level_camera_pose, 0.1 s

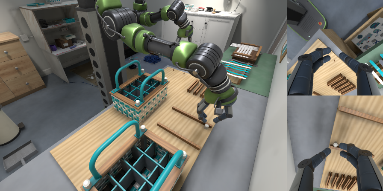R 236 396 341, 4 100 5, -94 2 34, 21, tips 0 -20 146, 12 19 147, -12 19 147. L 237 349 862, 0 100 0, 100 0 3, 21, tips 0 19 146, 12 -19 146, -12 -18 146. Base. Camera 1273, -2 64 77, 100 3 0
R559599335504600505406502534021t500500500i500500500m500500500 L559587465500600500600500503021t500500500i500500500m500500500 B500500500

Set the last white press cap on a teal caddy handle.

R559601335504600505406502534021 L559590465500600500600500503021
